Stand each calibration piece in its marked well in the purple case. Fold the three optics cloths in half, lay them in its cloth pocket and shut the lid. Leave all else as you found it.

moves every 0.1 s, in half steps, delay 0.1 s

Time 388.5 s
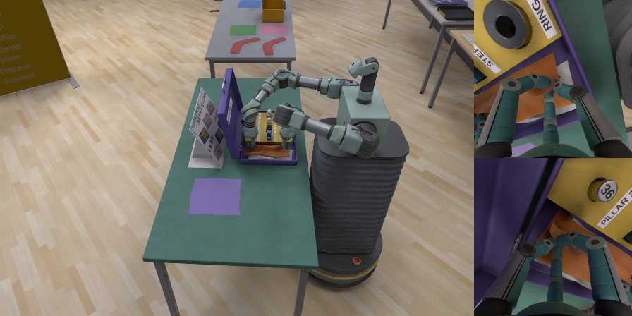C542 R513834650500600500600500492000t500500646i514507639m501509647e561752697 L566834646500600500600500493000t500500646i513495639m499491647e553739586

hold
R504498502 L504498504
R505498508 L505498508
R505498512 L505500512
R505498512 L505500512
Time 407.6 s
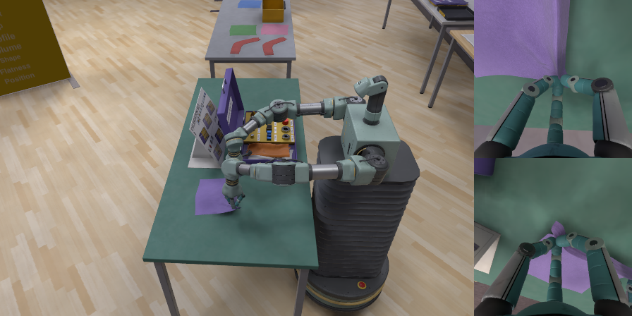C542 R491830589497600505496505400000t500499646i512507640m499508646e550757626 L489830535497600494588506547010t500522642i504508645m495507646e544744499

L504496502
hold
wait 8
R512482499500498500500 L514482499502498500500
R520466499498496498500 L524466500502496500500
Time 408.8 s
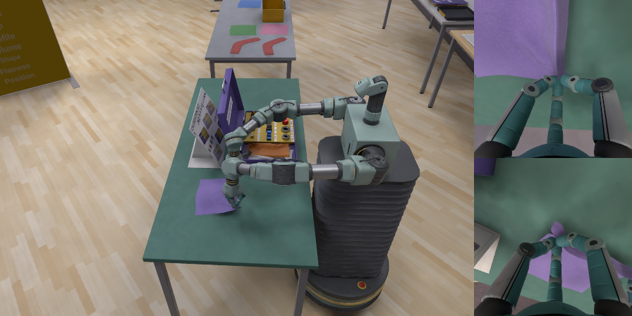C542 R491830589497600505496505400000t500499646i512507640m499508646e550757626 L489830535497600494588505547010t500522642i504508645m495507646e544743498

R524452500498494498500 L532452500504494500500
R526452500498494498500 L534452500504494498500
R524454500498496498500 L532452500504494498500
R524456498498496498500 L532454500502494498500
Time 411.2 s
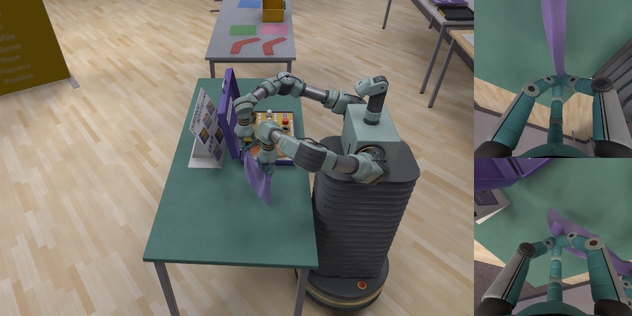C542 R506782587500600500550500414000t500499646i512507640m499508646e557724637 L532783542500600500550500587010t500522642i504508645m495507646e563706481

R505482508500484500500 L528480524500484500500
hold
hold
hold
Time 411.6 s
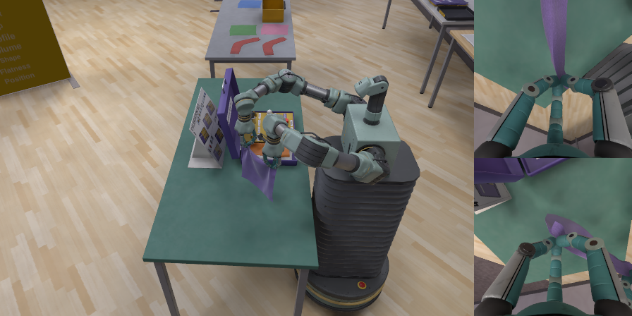C542 R506780588500600500558500419000t500499646i512507640m499508646e557723637 L536780546500600500541500591010t500522642i504508645m495507646e563704483

hold
hold
hold
hold
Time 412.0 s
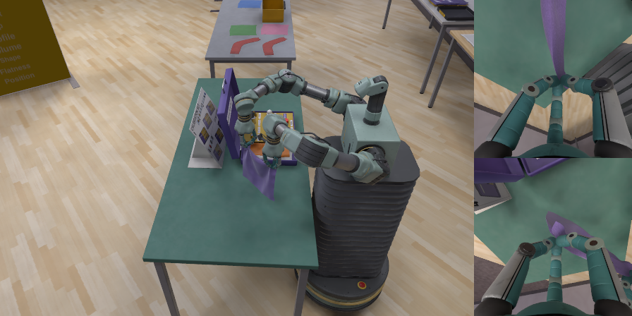C542 R506780588500600500558500419000t500499646i512507640m499508646e557723637 L536780546500600500541500591010t500522642i504508645m495507646e563704483

hold
L502498500
R504494502500496500500 L509494507500496500500
R504488506500488500500 L520488523500486500500
R505482510500480500500 L531482536500480500500
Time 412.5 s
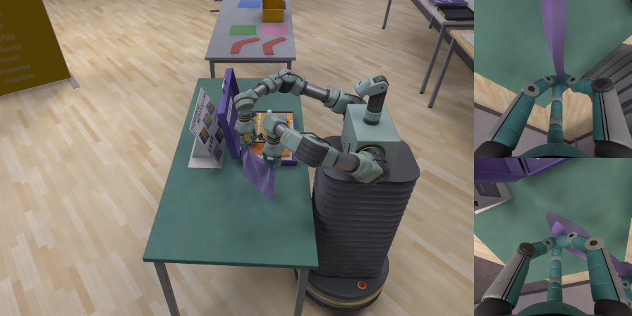C542 R506779588500600500561500420000t500499646i512507640m499508647e558722637 L537779547500600500538500592010t500522642i504508645m495506646e563704484

R505480514500476500500 L537480545500476500500
R505482514500474500500 L538482547500474502500m538513465
R505482514500474500500 L536482548500474500500
R505482514500474500500 L536482548500474500500
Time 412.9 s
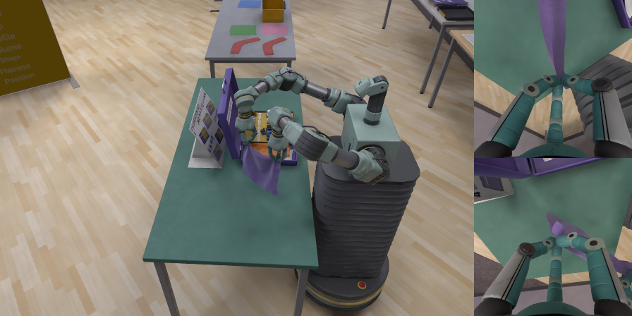C542 R507776591500600500573500431000t500499646i512507640m499508647e559720638 L543776556500600500523500597010t500522642i504508645m495507646e563701490

R505482514500474500500 L535482546500474500500
R505484514500474500500 L534484548500474500500
R505484514500474500500 L534484548500476500500
R505484514500474500500 L534484548500476500500
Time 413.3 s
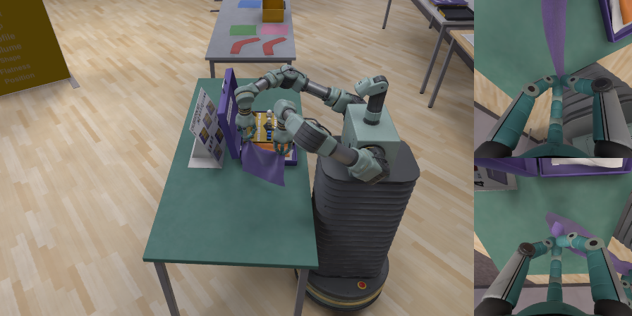C542 R507773593500600500583500444000t500499646i512507640m499508647e560718640 L549773565500600500507500600010t500522642i504508645m495507646e563698498

R505484516500476500500 L532484548500476500500
R507486518500476500500 L528486548502476500500e504488548
R507488520500480500500 L526490550502480500500
R508492522500482500500 L522492551500482500500
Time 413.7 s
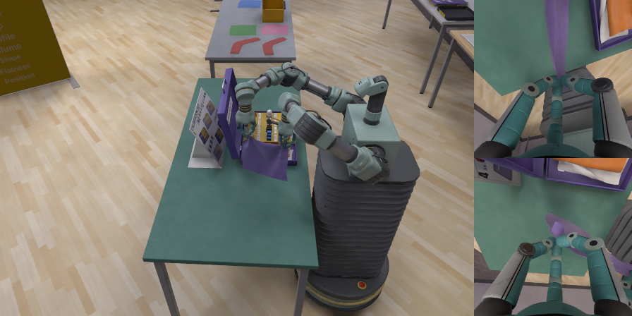C542 R508771596500600500591500458000t500499646i512507640m499508647e561717642 L554771574500600500492500600010t500522642i504508645m495506646e565695506

R506492524500484502500 L520494553500484500500
R506494526500484502500 L516494553500484500500t500483492
R506494528500486500500 L516494555502484500500
R508496527500486500500 L516496553500484500500
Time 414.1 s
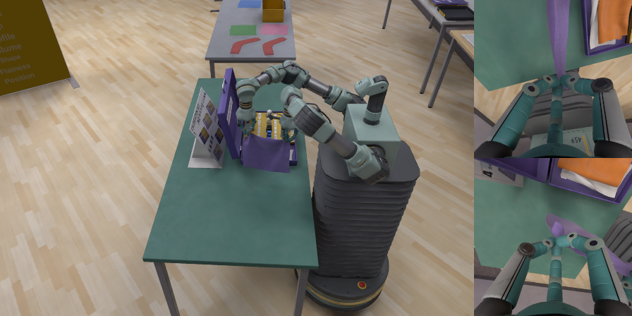C542 R508770601500600500594500467000t500499646i512507640m499508647e563716646 L557770584500600500481500598010t500522642i504508645m495506646e565694516

R508496527500486500500 L514496553500486500500
R506496526500484500500 L514496553500486500500
R506496528500484500500 L514496553502484500500
R508496525500484500500 L514496553502484500500
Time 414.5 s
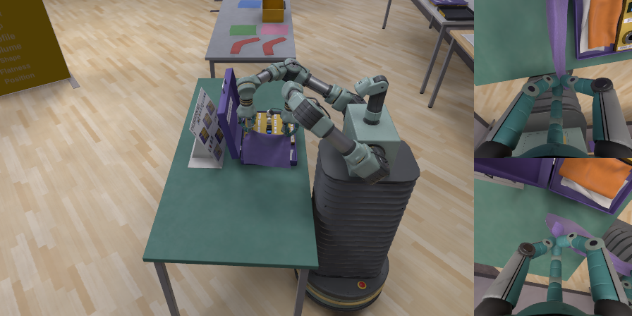C542 R509770606500600500597500476000t500499646i512507640m499508647e564716650 L559770594500600500472500596010t500522642i504508646m495506646e566695526

R508496525500484500500 L514496553500484500500
R506494526500486500500 L516496553500486502500
R506494526500486500500 L516496553500484502500
R508494522500488500500 L513496543502488500500
